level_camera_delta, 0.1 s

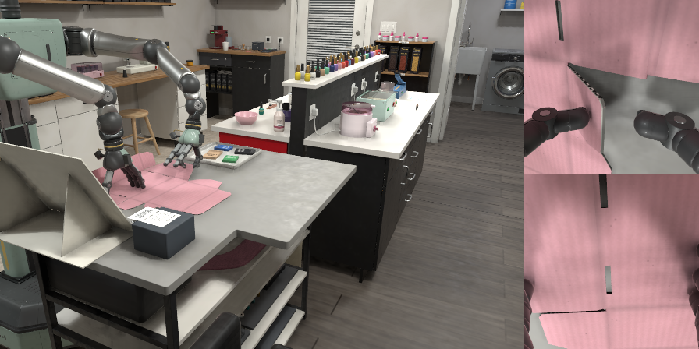R -454 570 1311, 6 100 -1, 45 -2 89, 126, tips 0 -75 145, 23 74 147, 0 74 146, -23 74 146. L -269 563 1514, -11 94 -33, 48 34 81, 32, tips 0 26 129, 23 -101 131, 0 -24 131, -23 -101 130. Base. Camera 588, 0 36 93, 100 -1 0

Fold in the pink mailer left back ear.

R495519501498497501491t500520506i500467507m500500500r500500500 L502502498500500500501t500500500i500498498m500500500r500499499 B500500500
